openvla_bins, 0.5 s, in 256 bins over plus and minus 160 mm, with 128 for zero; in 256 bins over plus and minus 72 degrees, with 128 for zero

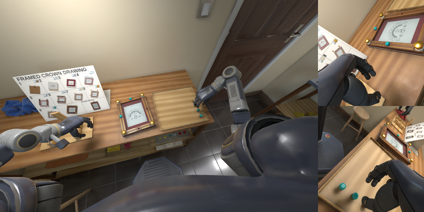R 272 -9 693, 0 54 84, -95 27 -17, 30, tips 15 24 124, 24 69 126, 6 69 126, -10 40 66, -21 39 59. L -380 128 556, 0 54 84, -30 81 -51, 34, tips 15 -22 124, 24 -71 126, 6 -71 125, -10 -40 66, -21 -39 60. Base. Head -13 57. Camera 1469, 0 -54 -84

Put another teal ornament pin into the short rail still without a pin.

134 133 136 128 127 127 79 128 128 128 128 128 128 128 128 128 128 128 128 128 128 128 128 128 128 128 128 128 92 128 128 128 128 128 128 128 128 128 128 128 128 128 128 128 128 128 128 128 128
